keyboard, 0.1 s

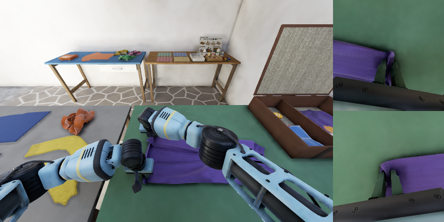R -84 562 417, 1 97 23, 100 1 -6, 13. L -100 565 192, 9 100 0, -99 9 6, 13. Base. Head 0 41. Camera 1380, 0 66 75, 100 0 0

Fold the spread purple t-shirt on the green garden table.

R> d2 x7 L> d2 x5
